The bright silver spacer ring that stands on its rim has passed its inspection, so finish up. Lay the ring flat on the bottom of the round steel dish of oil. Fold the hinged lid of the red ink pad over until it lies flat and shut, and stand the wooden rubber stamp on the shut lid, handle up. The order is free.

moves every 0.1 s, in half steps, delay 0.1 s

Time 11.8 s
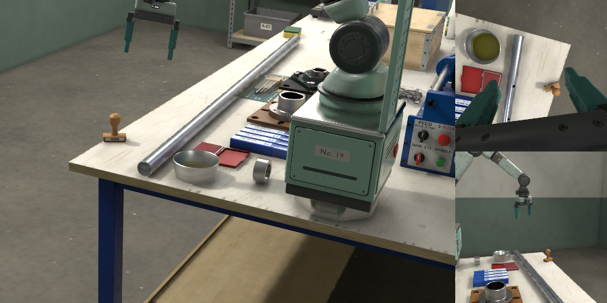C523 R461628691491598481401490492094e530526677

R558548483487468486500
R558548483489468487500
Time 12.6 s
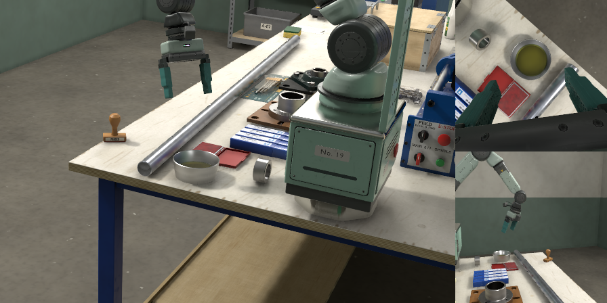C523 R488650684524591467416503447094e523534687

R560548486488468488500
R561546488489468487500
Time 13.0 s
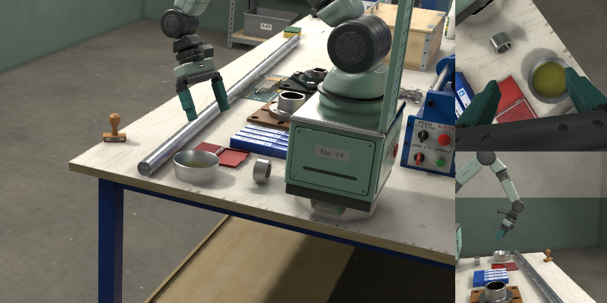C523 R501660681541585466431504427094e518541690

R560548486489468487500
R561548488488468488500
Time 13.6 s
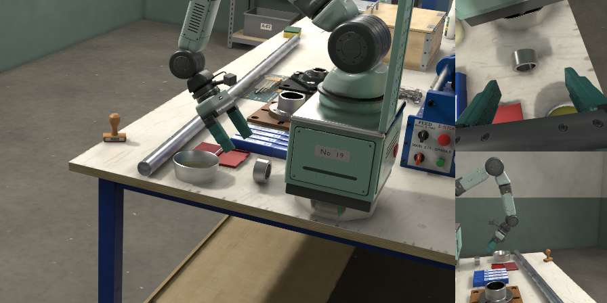C523 R520675677562573473460501409094e507554692

R518516496496488497500
R506506499
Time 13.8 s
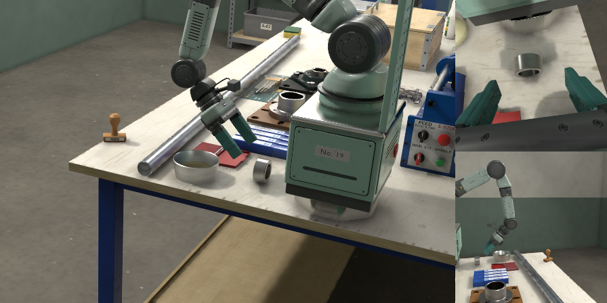C523 R522677676565572475464500407094e506556692

R503500501
hold
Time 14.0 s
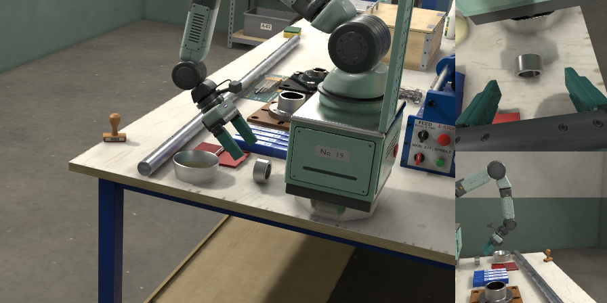C523 R522677676565572476465500406094e506556691

R500500500500500500478
R506512499500502500500
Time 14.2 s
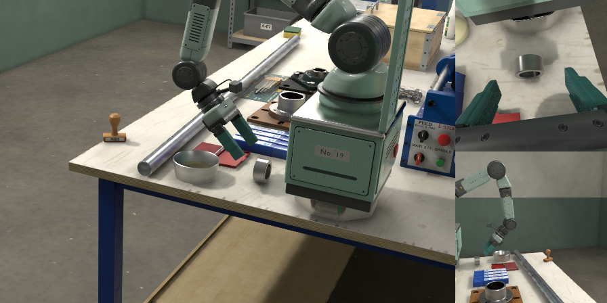C523 R522677677565572476465500406094e506556691

R519532497500504500500
R527548496500504500500
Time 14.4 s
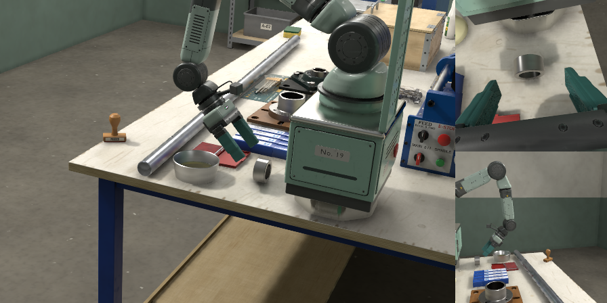C523 R524680676564572475463500407094e505558693

R530554492500504500500
R527546491
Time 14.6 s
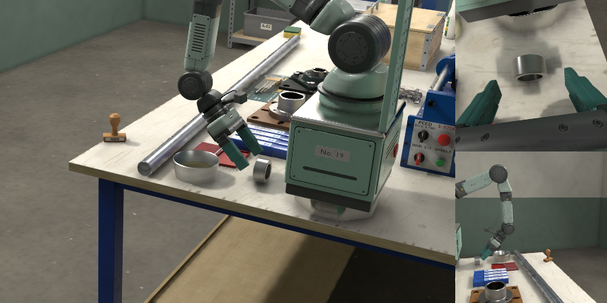C523 R528686675564572474462500408079e503564694

R521534492
R513520496
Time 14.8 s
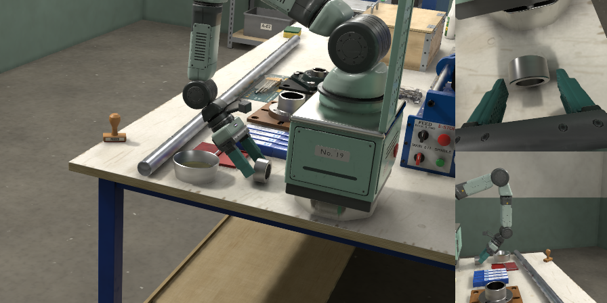C523 R530690675564572473462500408072e502567695

hold
hold
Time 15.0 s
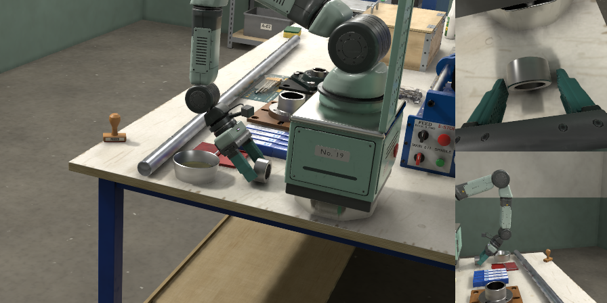C523 R531691674564572473462500408072e501568695

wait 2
R499500498500500500460
R499500498500500500460
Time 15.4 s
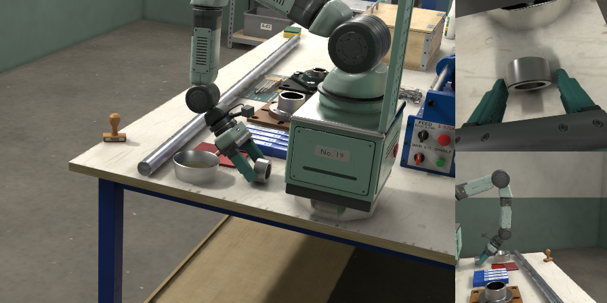C523 R531691674564572473462500408072e501568695

R500500500500500500460
R500500500500500500460
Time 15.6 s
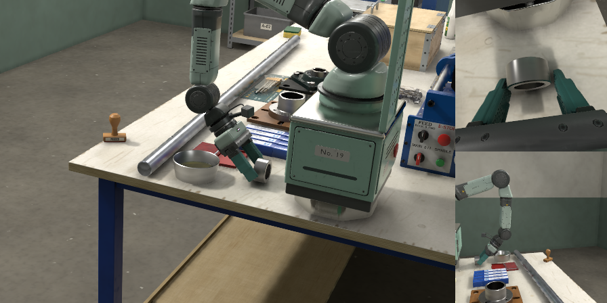C523 R531691674564572474462500408058e501568695

R500500500500500500490
R500500500500500500490
R500498500501500502490
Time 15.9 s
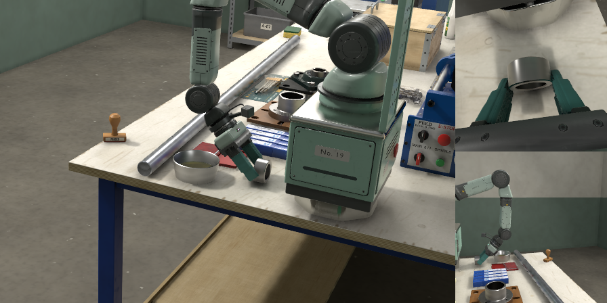C523 R531691674564572473462500408058e501568695

R498490501506504508500
R496480502513506514500
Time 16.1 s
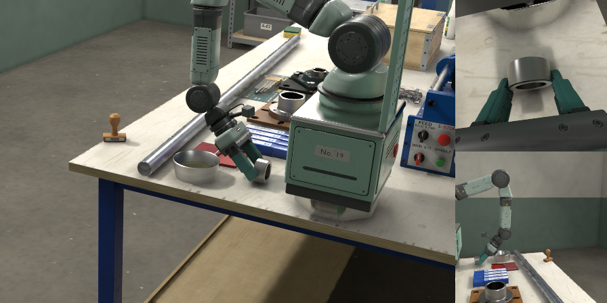C523 R531691674561575474460501408058e502566694

R495472503519510520500
R488468503522512523500
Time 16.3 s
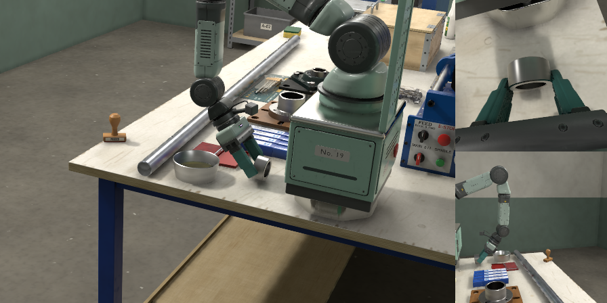C523 R530688674555581478457504410058e504559691

R482468504523512524500
R477472503523510524500
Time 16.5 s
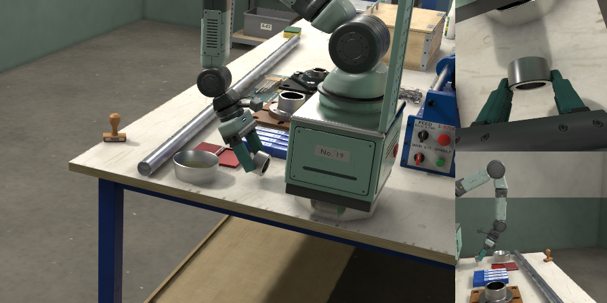C523 R528685675546587483452508412058e507552687

R472474502523510524500
R467476501523512524500
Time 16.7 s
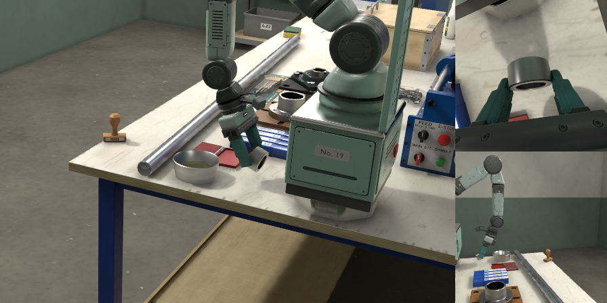C523 R525682675537592489448511415058e509546681

R465478502523512524500
R463478502524512526500
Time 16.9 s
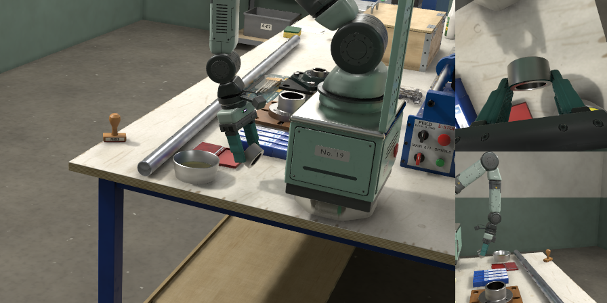C523 R521680675527596496443513419058e510542674

R462480503524512526500
R461480501523512524500
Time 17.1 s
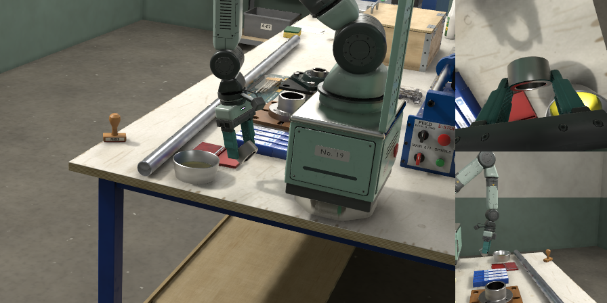C523 R517678676517598504438514423058e512539666

R461480501523510524500
R461480501524510526500
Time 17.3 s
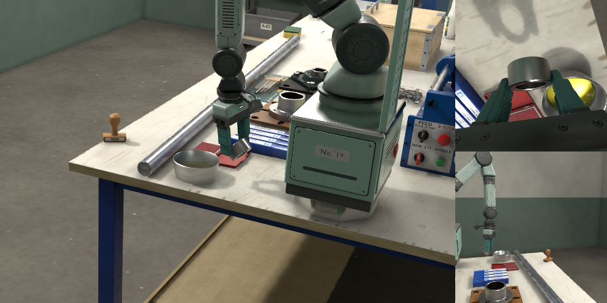C523 R513676676508599512433515427058e513537657

R460480500524512526500
R460482500524512526500
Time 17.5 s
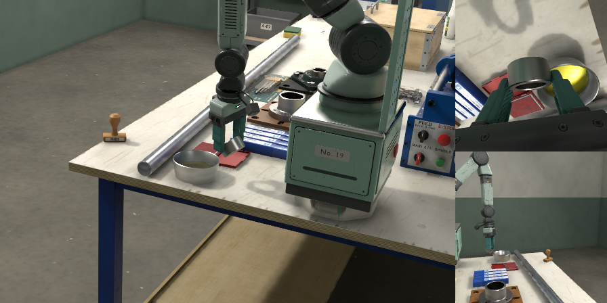C523 R508674676499598521429514432058e514536646

R463484498523512524500
R462486496524512526500
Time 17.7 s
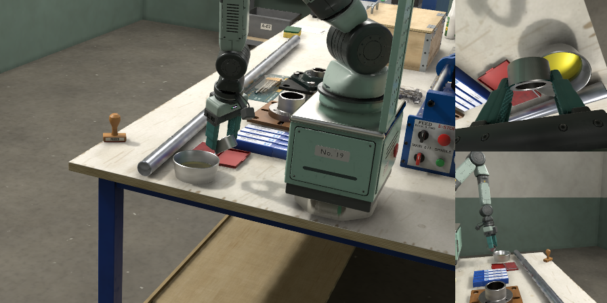C523 R504672676491595530424513436058e516538636

R462490494524510526500
R462494492524510526500
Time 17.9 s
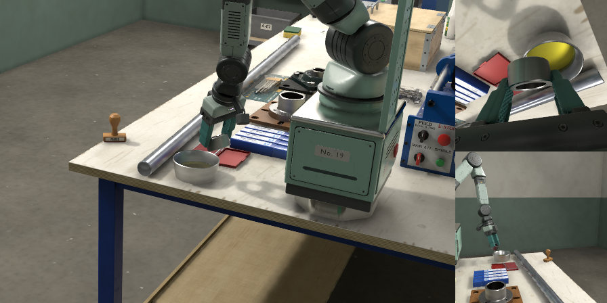C523 R500671675483591539420511440058e517542624

R465500488524512526500
R470506488524512526500
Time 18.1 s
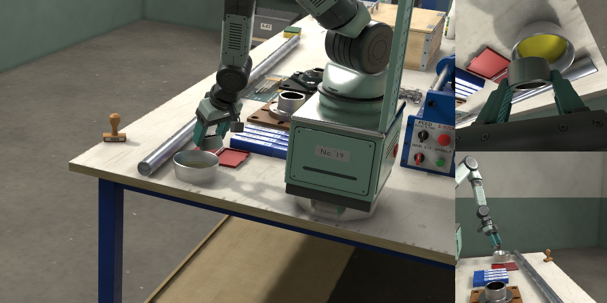C523 R496671674476585548417508445058e519548611

R479514493521510525500
R487518497520510522500
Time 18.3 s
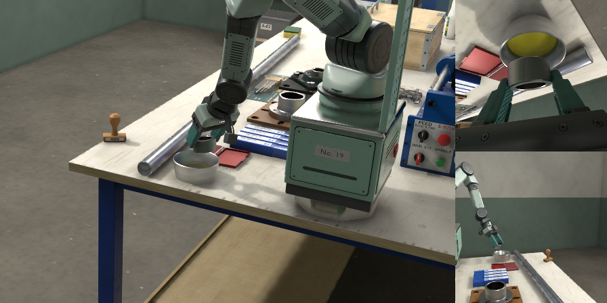C523 R493672673470578556414504449058e522557600

R496516500514508515500
R498510501510504511500
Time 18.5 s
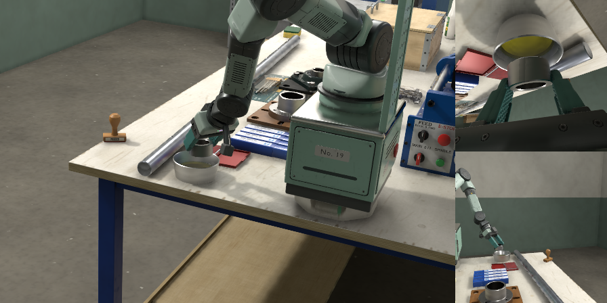C523 R492674673468572561412501452058e524565593

R501504502505502506500
hold
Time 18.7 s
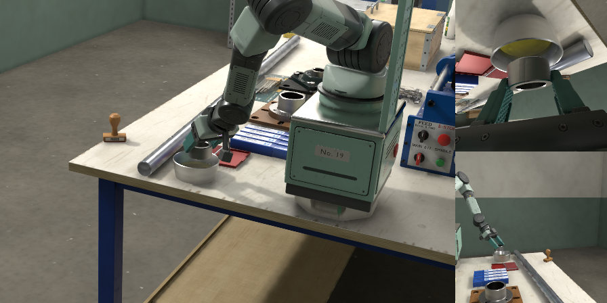C523 R492675673466570563412500453058e525568590

R500500500
hold
R497502504
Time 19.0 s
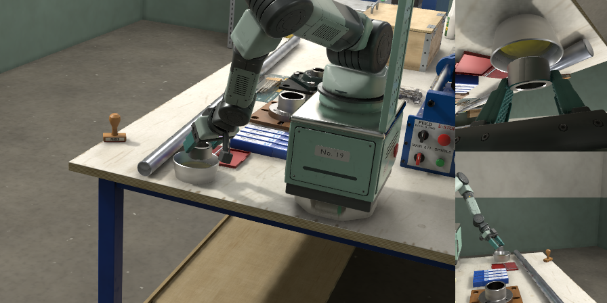C523 R492675673466570563412500453058e525568590

R489510523
R482522536
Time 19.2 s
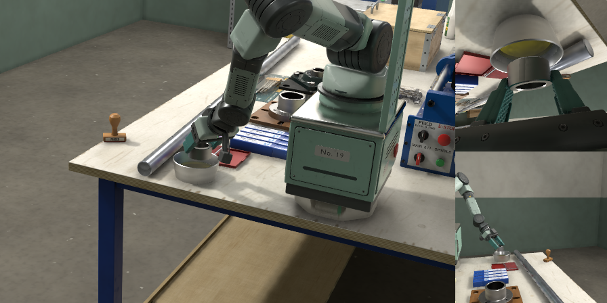C523 R492676674466570563412500453058e522569592

R485538528
R495548512
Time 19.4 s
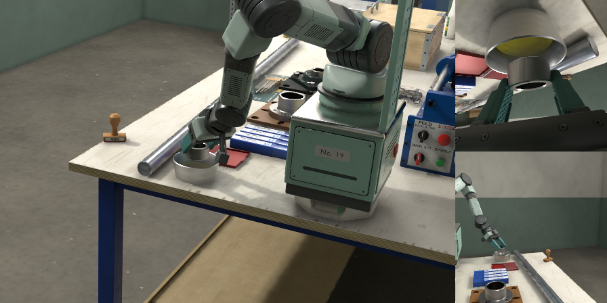C523 R490679679466570563412500453058e517573596

R499542503
R500532500
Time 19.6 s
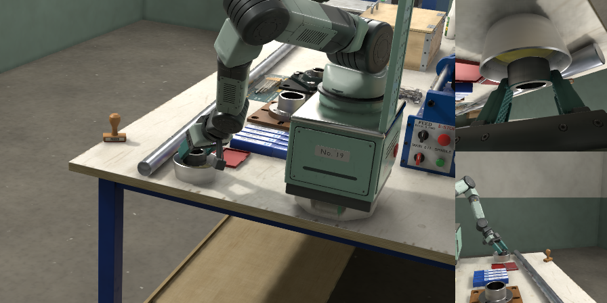C523 R489685679466570563412500453058e514578596

R500524500
R500518500
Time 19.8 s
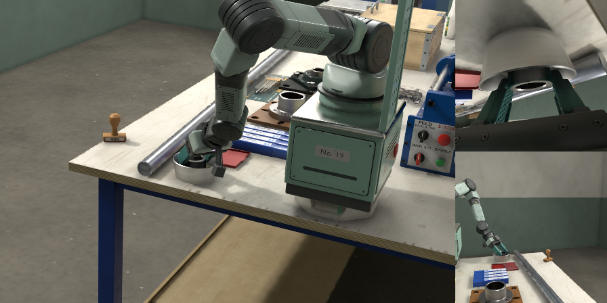C523 R489688679466570563412500453058e513580596

hold
hold
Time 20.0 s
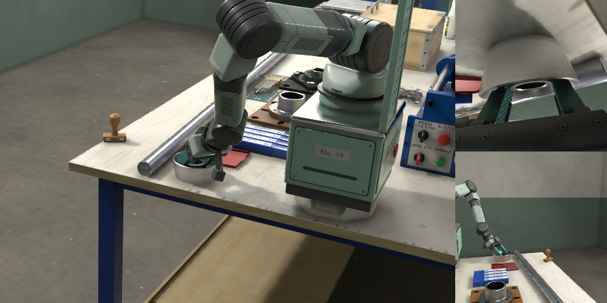C523 R489690679466570563412500453058e513582596

R502498499500500500510
R503500501500500500506
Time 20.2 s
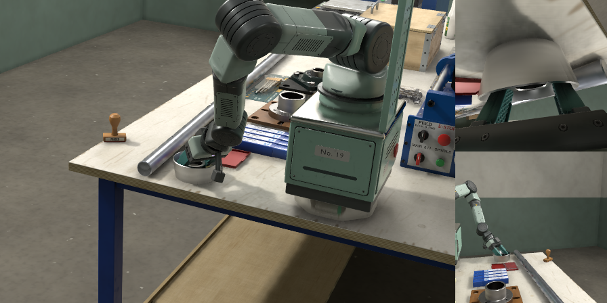C523 R489690679466570563412500453058e513582596

hold
R500500500
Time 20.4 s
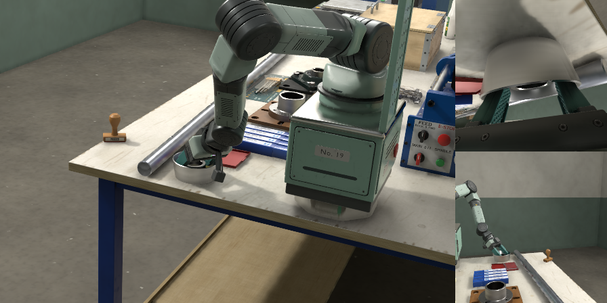C523 R489690680466570563412500453064e513581596

hold
R502482495
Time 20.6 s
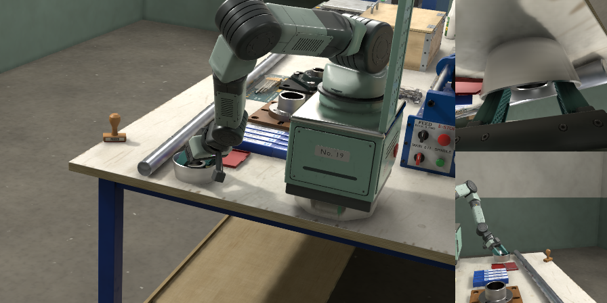C523 R489690680466570563412500453064e513581596

R506456486
R508438485494506501500
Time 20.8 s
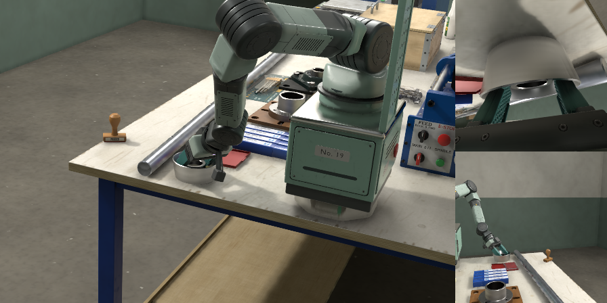C523 R490687679466570563412500453064e516577595

R509436491485516501500
R512452505479522502500
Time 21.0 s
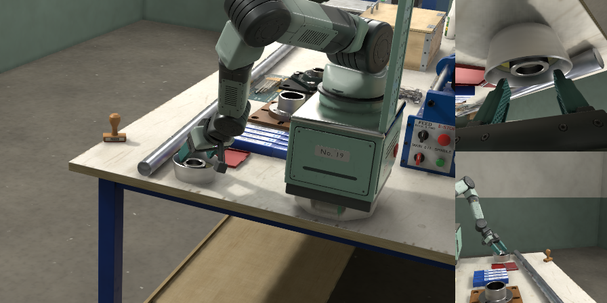C523 R491680677468572562410498456064e518566598

R517480521477524503500
R520502532475524503500
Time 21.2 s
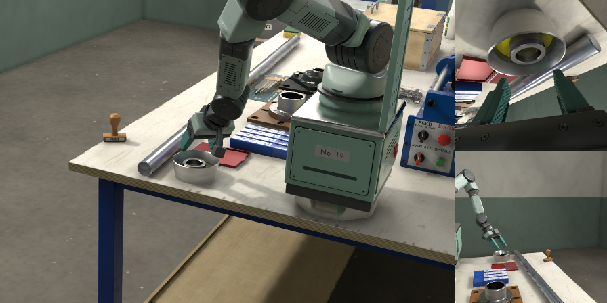C523 R492675678473577558407494465064e515557608

R522514540472526502500
R526520543472526502500
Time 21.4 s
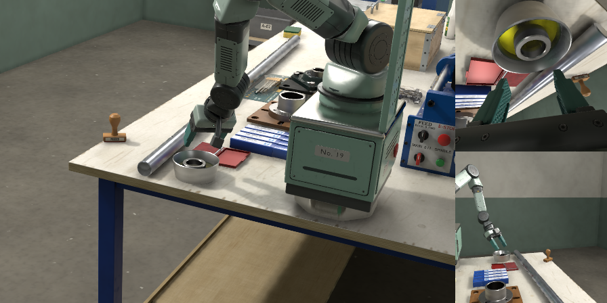C523 R495676682477582552404490474064e509552622

R527522542474524502500
R533522540472526502500
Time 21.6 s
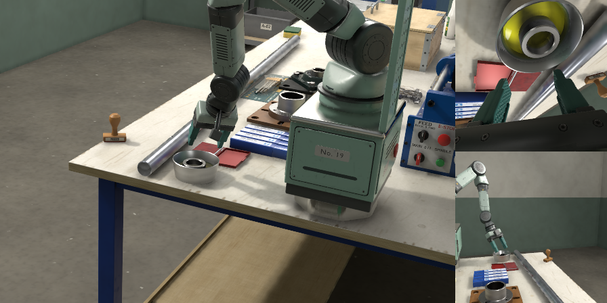C523 R498678687481587546402487485064e505550637

R537522535472526502500
R542520531472524502500e499492634
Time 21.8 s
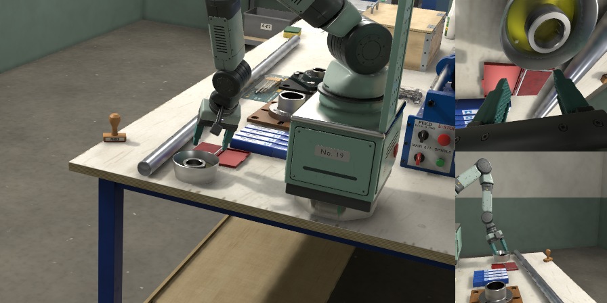C523 R501681691484591538401485496064e504548653

R547520528472526502500e511494635
R547518524474526502500
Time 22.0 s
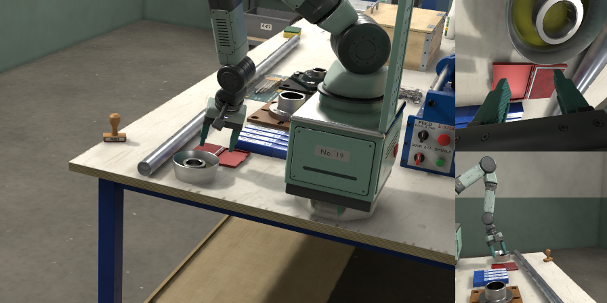C523 R506683694487595530402484507064e505547668

R549518523474524502500
R549516523475524503500
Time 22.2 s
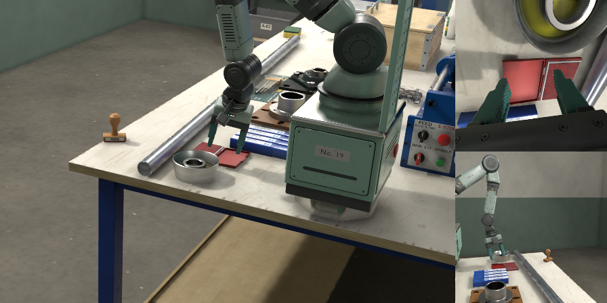C523 R511685697488597522403484518064e508548682

R548516521475524503500
R539514516479520502500
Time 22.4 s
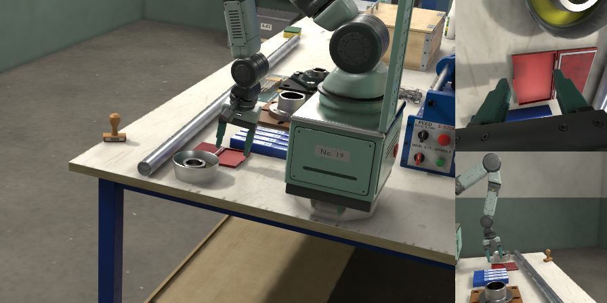C523 R517687699489598514405485528064e514548696

R526508512485514501500
R515504508491508500500
